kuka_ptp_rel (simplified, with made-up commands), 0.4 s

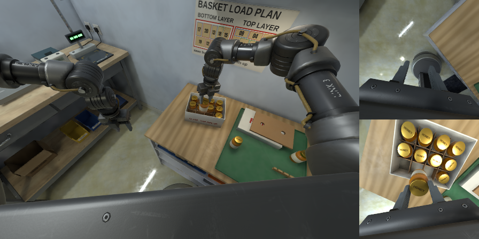R joints 97 18 -114 75 -71 12 -43, 607 -198 208, 0 0 -100, 19 -98 0, 45. L joints 103 35 -115 122 -69 0 -5, 442 240 220, 0 0 -100, 0 -100 0, 50. Torso joints 820. Base. Head -5 55. Camera 123 -5 725, 57 -5 -82, -8 -100 0

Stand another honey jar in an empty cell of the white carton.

R: PTP_REL {A1 -0.26, A2 -2.32, A3 -0.24, A4 -3.22, A5 -0.07, A6 1.03, A7 -0.93}
R: GRIP(33.9)
L: PTP_REL {A1 -0.03, A2 0.08, A3 -0.03, A4 -0.08, A5 0.03, A6 0.01, A7 -0.17}
